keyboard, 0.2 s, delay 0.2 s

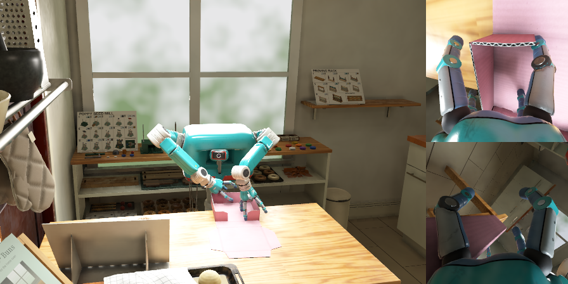R 97 853 2034, 73 60 32, 63 -78 2, 96, tips 0 -55 123, 54 0 123, 0 54 124, -52 0 124. L 215 860 1846, 33 94 4, -57 23 -79, 126, tips 0 73 123, 73 0 123, 0 -73 123, -72 0 123. Base. Camera 891, 0 27 96, 100 -2 0

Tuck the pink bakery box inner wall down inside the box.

R> f1 s4 L> a2 r7 s1 j1 ring -3 0 -1
